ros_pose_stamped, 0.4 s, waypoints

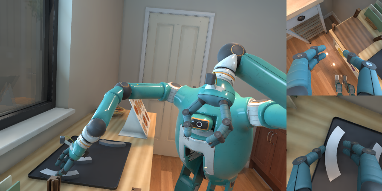R 689 -278 37, 43 -41 -81, -50 -85 17, 44, tips 0 -31 145, 12 30 146, -12 30 147. L 576 239 337, 54 4 -84, 5 -100 -1, 44, tips 0 31 145, 12 -30 146, -12 -30 147. Base. Camera 1006 453 496, -71 -69 -17, -70 70 10
right_pose: {position: {x: 0.6886, y: -0.2777, z: 0.0365}, orientation: {x: 0.923, y: -0.227, z: 0.269, w: 0.156}}
right_gripper: {position: 0.0439}
right_thumb: {thumb_x: 0.0000, thumb_y: -0.0310, thumb_z: 0.1454}
right_index: {index_x: 0.0115, index_y: 0.0298, index_z: 0.1464}
right_middle: {middle_x: -0.0115, middle_y: 0.0302, middle_z: 0.1469}
left_pose: {position: {x: 0.5756, y: 0.2388, z: 0.3367}, orientation: {x: -0.959, y: -0.025, z: -0.282, w: 0.013}}
left_gripper: {position: 0.0436}
left_thumb: {thumb_x: 0.0000, thumb_y: 0.0309, thumb_z: 0.1451}
left_index: {index_x: 0.0115, index_y: -0.0299, index_z: 0.1465}
left_middle: {middle_x: -0.0115, middle_y: -0.0296, middle_z: 0.1467}
base: {forward: 0.0000, left: 0.0000, turn_left: 0.000}

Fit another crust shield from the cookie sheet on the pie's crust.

right_pose: {position: {x: 0.6715, y: -0.2973, z: 0.0366}, orientation: {x: 0.923, y: -0.227, z: 0.269, w: 0.156}}
right_gripper: {position: 0.0442}
right_thumb: {thumb_x: 0.0000, thumb_y: -0.0311, thumb_z: 0.1453}
right_index: {index_x: 0.0115, index_y: 0.0300, index_z: 0.1464}
right_middle: {middle_x: -0.0115, middle_y: 0.0304, middle_z: 0.1469}
left_pose: {position: {x: 0.5756, y: 0.2388, z: 0.3366}, orientation: {x: -0.959, y: -0.025, z: -0.282, w: 0.013}}
left_gripper: {position: 0.0433}
left_thumb: {thumb_x: 0.0000, thumb_y: 0.0303, thumb_z: 0.1450}
left_index: {index_x: 0.0115, index_y: -0.0300, index_z: 0.1464}
left_middle: {middle_x: -0.0115, middle_y: -0.0295, middle_z: 0.1467}
base: {forward: -0.0002, left: -0.0001, turn_left: 0.000}
